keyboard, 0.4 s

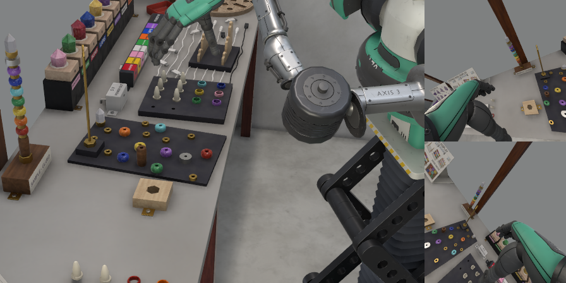R -76 532 1549, 0 100 0, -97 0 -23, 96, tips 15 -12 123, 20 106 124, 4 98 125, -13 103 122, -28 103 103. L -31 577 1189, 0 100 0, 97 0 23, 96, tips 15 12 123, 21 -106 124, 4 -106 125, -13 -107 122, -28 -104 102. Base. Camera 1751, 2 55 84, 100 -4 0

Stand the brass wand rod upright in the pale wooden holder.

R> x24 index -3 0 0 middle 2 -38 -44 ring 3 -51 -53 little 6 -60 -41
